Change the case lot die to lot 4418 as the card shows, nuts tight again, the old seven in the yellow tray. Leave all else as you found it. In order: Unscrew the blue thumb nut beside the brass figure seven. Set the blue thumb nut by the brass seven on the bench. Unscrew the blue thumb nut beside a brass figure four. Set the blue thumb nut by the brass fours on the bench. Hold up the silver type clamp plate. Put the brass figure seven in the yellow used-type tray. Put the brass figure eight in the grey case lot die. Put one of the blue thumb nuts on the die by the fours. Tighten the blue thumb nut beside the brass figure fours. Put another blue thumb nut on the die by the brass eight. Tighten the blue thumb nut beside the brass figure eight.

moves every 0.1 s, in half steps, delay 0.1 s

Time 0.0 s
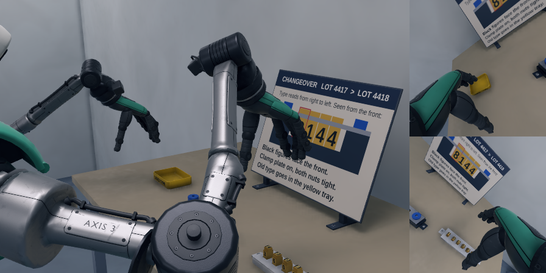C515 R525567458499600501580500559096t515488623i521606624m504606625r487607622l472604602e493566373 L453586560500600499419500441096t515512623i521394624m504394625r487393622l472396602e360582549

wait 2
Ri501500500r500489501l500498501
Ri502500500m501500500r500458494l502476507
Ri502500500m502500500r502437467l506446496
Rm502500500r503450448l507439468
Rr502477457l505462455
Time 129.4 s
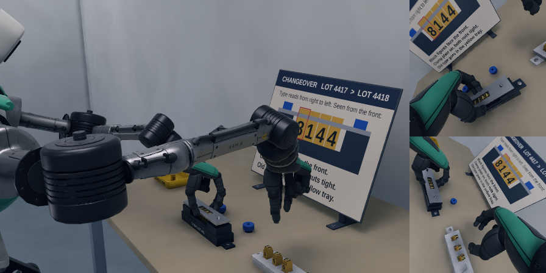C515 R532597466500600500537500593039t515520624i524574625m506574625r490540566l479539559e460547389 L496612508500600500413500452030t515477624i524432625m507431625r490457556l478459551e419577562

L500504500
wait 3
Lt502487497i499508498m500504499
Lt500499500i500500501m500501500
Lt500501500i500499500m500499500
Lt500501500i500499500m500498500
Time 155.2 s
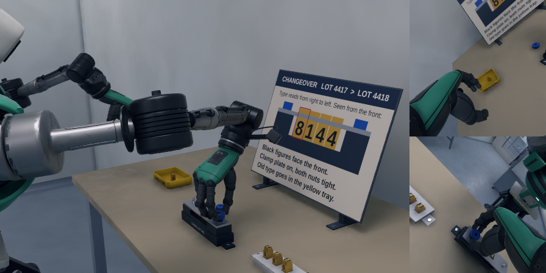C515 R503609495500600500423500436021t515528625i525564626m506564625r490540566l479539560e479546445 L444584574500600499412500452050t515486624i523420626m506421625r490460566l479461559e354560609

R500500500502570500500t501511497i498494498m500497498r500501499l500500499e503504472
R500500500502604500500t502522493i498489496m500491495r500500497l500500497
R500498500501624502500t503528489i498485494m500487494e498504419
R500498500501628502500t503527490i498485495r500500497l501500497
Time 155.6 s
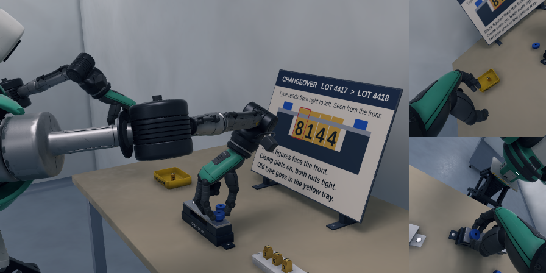C515 R503610495501600500401501485019t515530624i524564625m506563624r490540564l479539558e480547439 L444584574500600499412500452050t515486624i523420626m506421625r490460566l479461559e354560609

R498498500501630502500r500500497l501501497e483496387
R498496500504630501500r500500497
R498496500504628501500t504527490r500500497l500500498
R498496500504626501500r500500497l500500498e456494389
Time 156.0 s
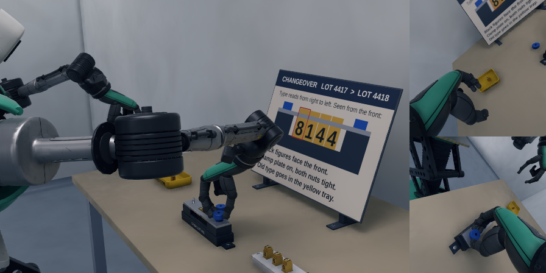C515 R503610495500600499426501567018t514530624i525563625m507563624r490540560l479540554e477547418 L444584573500600499412500452050t515486624i523420626m506421625r490460566l479461559e354560609

R498496501504616501500
R496496501504606501500e461484431
R495496503502596500500t505527489r499501499l500501499
R495496503502588500500
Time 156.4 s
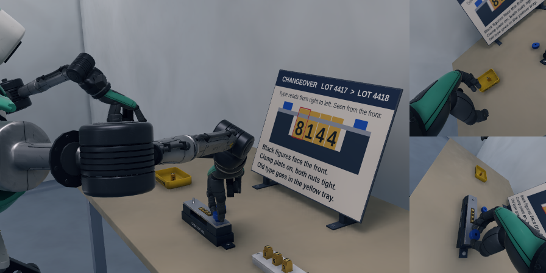C515 R503610495500600499496501600018t513530624i525562625m507563624r491540558l479540553e468545400 L444584573500600499412500452050t515486624i523420626m506421625r490460566l479461559e354561609

R495498503502582500500
R493498503500580500500t507527489m499488495r500501499l500501499e491510486 Le500498500
R493498503500584500500
R495498503500588500500
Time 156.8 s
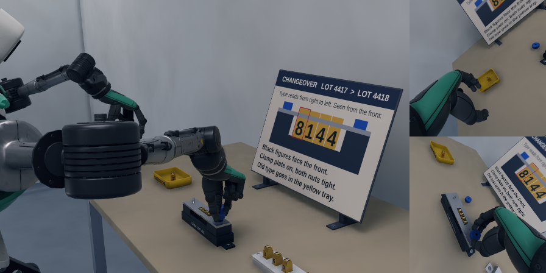C515 R503610495499600500552501586017t513530624i525562625m506563625r490541557l478541552e465544395 L444584573500600499412500452050t515486624i523420626m506421625r490460566l479461559e354560609

R495498503498596500500t507526490r500502499
R495498503498608500500
R497498503498618500500
R497500503498624500500
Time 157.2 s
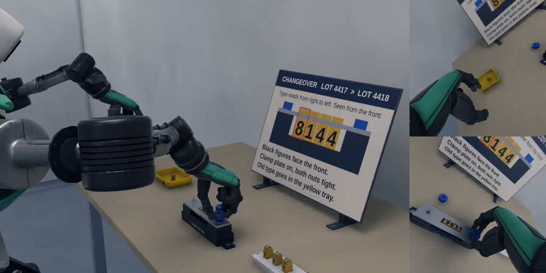C515 R503610495499600501595501532017t514531624i525563625m506564625r490543556l478542551e468543400 L444584573500600500412500452050t515486624i523420626m506421625r490460566l479461559e354560609

R497500503496628499500e545486622
R498498501496630501500
R500498502496630501500e525500619
R500500502498628501500t506526490i496485495e511480609
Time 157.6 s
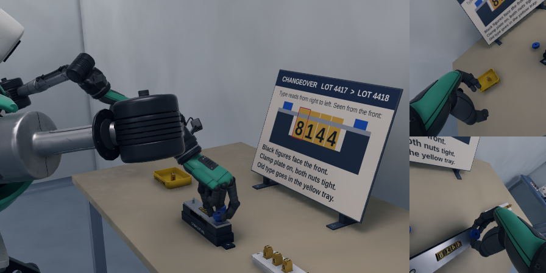C515 R503610495500600501585501447018t515531624i525563625m506563625r490543556l478542551e477541421 L444584574500600500412500452050t515486624i523420626m506421625r490460566l479461559e354560609

R500500502498628501500e500462607
R500498500498630501500e493464593
R500498500498612501500e492476570
R500498500498564501500t502527490m499490496
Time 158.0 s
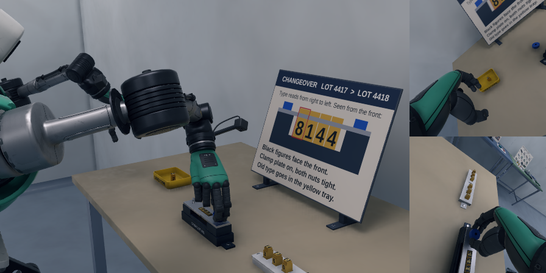C515 R503610495500600501513501401018t518530624i524564626m506562624r490543556l478542551e478536441 L444584574500600500412500452050t515486624i523420626m506421625r490460566l479461559e354560609

R500498500500522500500
R500498498500502500500
Rt501521493i498486495m501493497
Rt500516495i499490497m501495498
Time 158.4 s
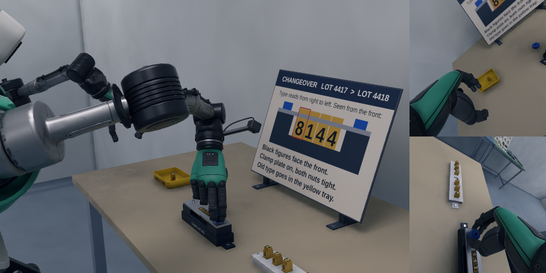C515 R503610495500600500495500400018t517530624i523564626m505562624r490543556l478542551e477535446 L444584574500600499412500452050t515486624i523420626m506421625r490460566l479461559e354561609

R500498500500496500500t500507498i500496499m500498499
R500498500500492500500t500501500i500501500m499500500
R500500500500482500500t500499500i499501500m499501500
R500500500500468500500t500499500i499502500m500502500
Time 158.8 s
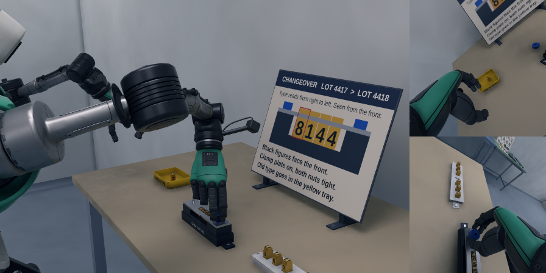C515 R503610495500600500499500400021t517528624i524565626m505563625r490543556l478542551e477535446 L444584574500600499412500452050t515486624i523420626m506421625r490460566l479461559e354561609

R500500500500434500500t500498500i500502500m500503500e495478476
R500498498500398498500t500496500i500504500m500504500
R499498498499378498500m500504500e490466436
R496500499499372498500m500502500r500499501l500499501
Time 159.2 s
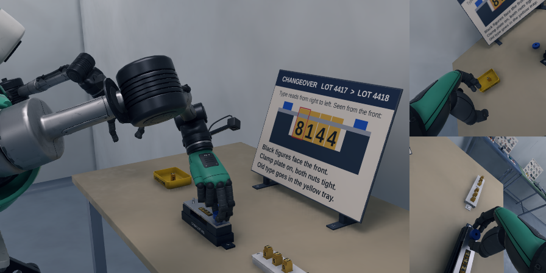C515 R503610495500600501549500413027t517525624i524569626m505567625r490543556l478542551e477531441 L444584574500600499412500452050t515486624i523420626m506421625r490460566l479461559e354560609

R498500501500372500500t499499500r500497503l501498503e491504399
R498498501500372500500t498500500m501501501r500498506l501498505
R498498500500372498500i500499500l500500504e478544365
R498498500502372499500r500500503l500500503e468562365
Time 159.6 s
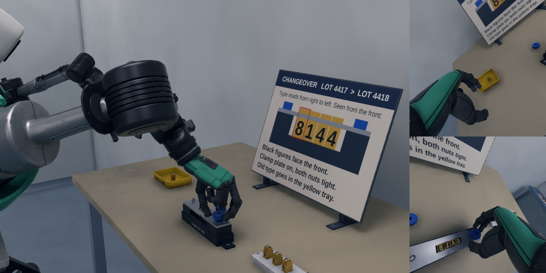C515 R503610495499600499599500483030t516524624i523570626m505569625r490540561l479539555e474531422 L444584574500600499412500452050t515486624i523420626m506421625r490460566l479461559e354560609

R500498498502378499500r500500502
R502498499502386499500r500500502l500500502
R502498500502396499500r500500502
R502498500502408499500r500500502l500500502
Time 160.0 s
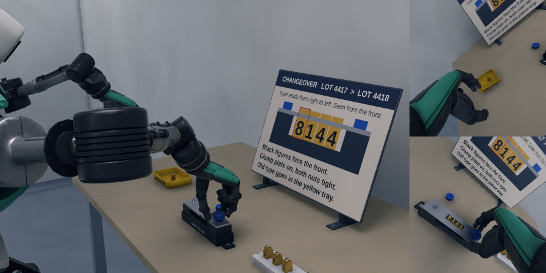C515 R503610495500600499579501561030t515524624i523569626m506569626r490540563l478540558e468541400 L444584573500600499412500452050t515486624i523420626m506421625r490460566l479461559e354560609

R504498499502416499500r500500502
R504498499502418500500
R504498499502418500500
R504498499502420500500
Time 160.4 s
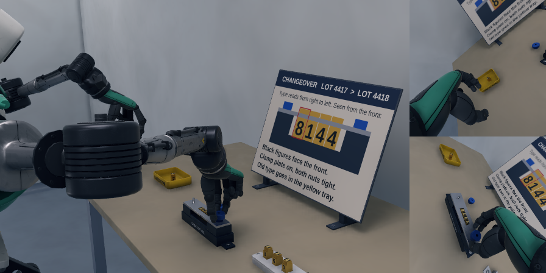C515 R503610495501600499530501595030t515524624i523569626m506569626r490540566l478540559e465544395 L444584574500600499412500452050t515486624i523420626m506421625r490460566l479461559e354560609

R504500499502416500500
R502500500500402500500
R502500500498388500500e542508576
R501500502498380500500
